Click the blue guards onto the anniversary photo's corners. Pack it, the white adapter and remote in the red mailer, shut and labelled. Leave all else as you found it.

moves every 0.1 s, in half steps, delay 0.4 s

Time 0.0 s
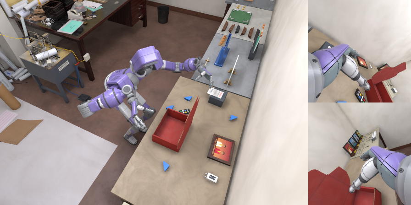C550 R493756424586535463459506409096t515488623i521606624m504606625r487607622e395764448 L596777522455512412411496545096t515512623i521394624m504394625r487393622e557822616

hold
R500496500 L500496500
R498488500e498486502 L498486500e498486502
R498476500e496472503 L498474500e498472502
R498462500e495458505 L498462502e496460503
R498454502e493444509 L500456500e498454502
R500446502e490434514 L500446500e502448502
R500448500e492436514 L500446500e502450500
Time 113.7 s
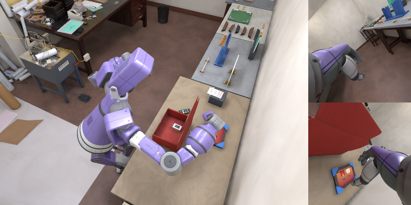C550 R586757419536593510474500597070t515505624i524589625m506589625r490540566e526729344 L469786594511594533452534419042t515482624i524425625m506425625r490460566e388778530

hold
hold
hold
hold
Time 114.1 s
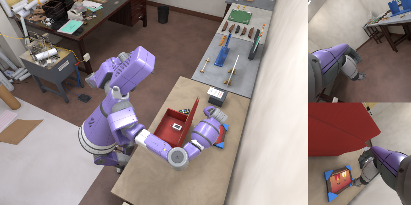C550 R587757424535593511471500596070t515505624i524589625m506589625r490540566e530729347 L464786595509594533455534417042t515482624i524425625m506425625r490460566e386778529

R513518504500502500500
R528540509502504500500
R543566515502506500500
R548580520502506500500
R546590521502506500500
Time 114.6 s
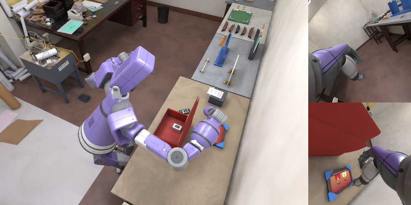C550 R588758424536593511472500596070t515505624i524589625m506589625r490540566e530729347 L464786595509594533455534417042t515482624i524425625m506425625r490460566e386778529

R541596524502506500500e520530531
R534598523502508500500
R528598522504508499500
R519600517502506500500
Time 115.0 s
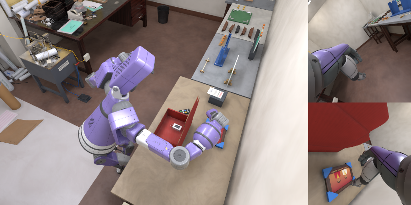C550 R596771427536593511475498597070t515505624i524589625m506589625r490540566e534735352 L464786595509594533455534417042t515482624i524425625m506425625r490460566e386778529

R513594514502506500500
R506574509
R503554504e501518508
R500526502
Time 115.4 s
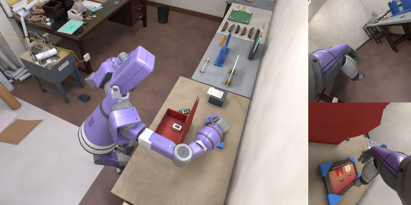C550 R603791432536593511480496598070t515505624i524589625m506589625r490540566e537743358 L464786595509594533455534417042t515482624i524425625m506425625r490460566e386778529

R500508500500502500500
hold
R500500498
hold
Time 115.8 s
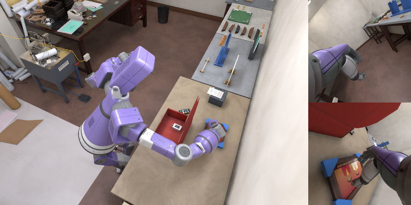C550 R604806433536593511482496598070t515505624i524589625m506589625r490540566e538747361 L464786595509594533455534417042t515482624i524425625m506425625r490460566e386779529

hold
hold
R500516500
R500532500
R498538500
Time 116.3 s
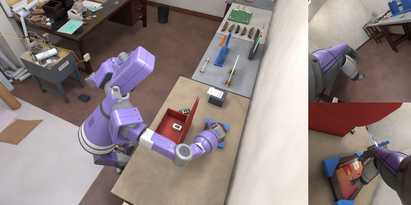C550 R604806433536593510483496598070t515505624i524589625m506589625r490540566e537747360 L464786595509594533455534417042t515482624i524425625m506425625r490460566e386778529

R498532500
R498528500
R499522496
R488514478
R476512455
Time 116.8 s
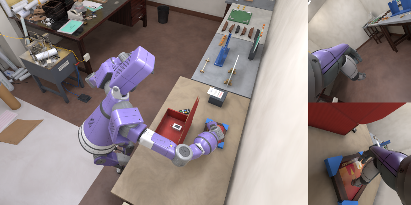C550 R604813433536593510483496598070t515505624i524589625m506589625r490540566e537750362 L464786595509594533455534417042t515482624i524425625m506425625r490460566e386778529

R467510437
R462510429t504498500i500497500
R459510426t505497500i501497500e459486438
R459510426500500502500t506497500e458484442
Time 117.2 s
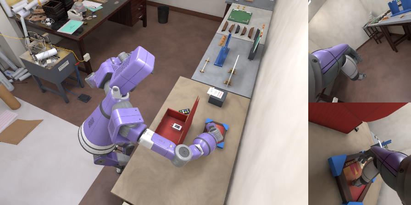C550 R602814430536593511483495598069t512506624i523591625m506589625r490540566e535751358 L464786595509594533455534417042t515482624i524425625m506425625r490460566e386778529

R459510424t506496501i501497501e454482443
R457510424t507496501i501497501
R457510424
R457512426t508496500i501497500
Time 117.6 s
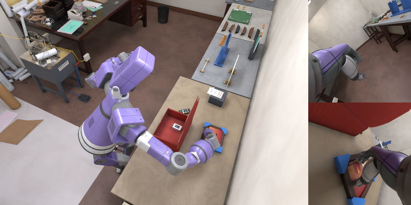C550 R594814416537592511483495598069t512506624i523591625m506589625r490540566e527749346 L464786595509594533455534417042t515482624i524425625m506425625r490460566e386778529

R457512424t506497500i501499500m500499500
R457512424500502502500t504504500i500498500m500497500r500500499
R459512426t503511500i500495500m500494499r500500497
R459512426i500494500
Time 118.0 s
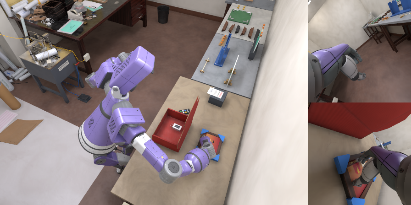C550 R587814404537592511483495598068t512506625i523589626m506589625r490540566e518745336 L464786595509594533455534417042t515482624i524425625m506425625r490460566e386778529

R459512428t504502500i500495500m500499500r500500497
R457510424t505496500i501497500m500502500r500500497
R457510424t504492500i501499500m500503500
R457510424m500503500r500501498
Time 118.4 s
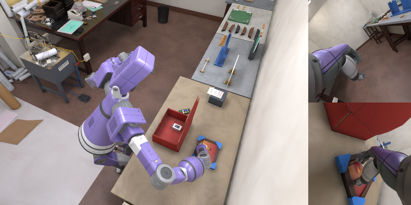C550 R580814389537592511484495599058t511513624i523589625m506585625r490540564e509740328 L464786595509594533455534417042t515482624i524425625m506425625r490460566e386778529

R457512424t504492501
R459512426t504491501i501501500r500500501
R457512424m500501500
R457512424498502502500r500499502e463482488
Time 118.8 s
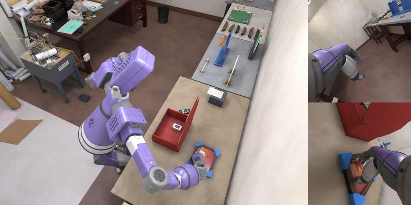C550 R572814375537592511484494599056t511516624i522587625m506586625r490541561e500734324 L464786595509594533455534417042t515482624i524425625m506425625r490460566e386778529

R456512422r500500502
R459512424t505491500r500500502
R455512425i502502500e466492492
R450512433r500500501e460498491
